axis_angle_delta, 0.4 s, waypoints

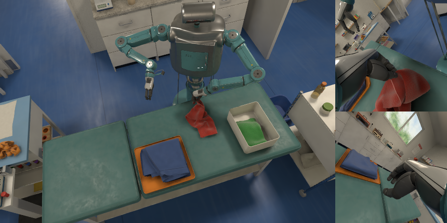R 480 -261 963, 39 0 -92, 92 0 39, 26, tips 15 27 124, 21 67 126, 4 68 125. L 347 57 813, 2 -7 -100, -20 98 -7, 0, tips 16 -41 125, 21 -54 127, 4 -54 126. Base. Camera 1377 151 2253, -52 -17 -84, -21 98 -7

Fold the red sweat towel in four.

right position: 0.0 0.0 0.0; gripper: 2.6; thumb: 0.0 0.0 0.0; index: 0.0 -0.1 0.0; middle: 0.0 0.0 0.0
left position: -2.0 -0.1 -4.1; rotation: -0.21 -0.03 0.98 6.5; thumb: 0.3 -3.5 -1.8; index: -0.2 2.5 -1.2; middle: 0.0 1.2 -0.6
base: 0.0 0.0 0.0
